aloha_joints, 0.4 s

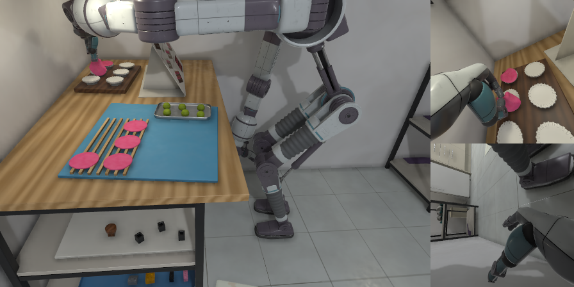R joints 37 17 -66 24 60 -84 -53, 6 -357 232, -80 -60 0, -47 62 -62, 119, tips 21 -14 152, 30 130 154, 6 130 155. L joints 119 27 -93 69 107 -51 -29, 905 4 915, 0 -2 -100, -42 91 -2, 0, tips 24 -44 133, 28 -64 135, 9 -56 79. Torso joints 380. Base. Camera 333 1229 1306, 2 -84 -54, -100 -5 3
[2.082, 0.466, -1.617, 1.211, 1.871, -0.898, -0.503, 0.00, 0.024, -0.044, 0.133, 0.028, -0.064, 0.135, 0.009, -0.056, 0.079, 0.641, 0.291, -1.147, 0.425, 1.048, -1.467, -0.933, 1.00, 0.021, -0.014, 0.152, 0.030, 0.130, 0.154, 0.006, 0.130, 0.155, 0.380, 0.000, 0.000, 0.000]

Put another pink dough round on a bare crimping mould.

[2.039, 0.365, -1.622, 1.092, 1.871, -0.868, -0.538, 0.00, 0.025, -0.048, 0.131, 0.029, -0.060, 0.133, 0.009, -0.055, 0.079, 0.642, 0.288, -1.147, 0.416, 1.048, -1.466, -0.936, 1.00, 0.021, -0.014, 0.152, 0.030, 0.130, 0.154, 0.006, 0.130, 0.155, 0.381, 0.000, 0.000, 0.000]
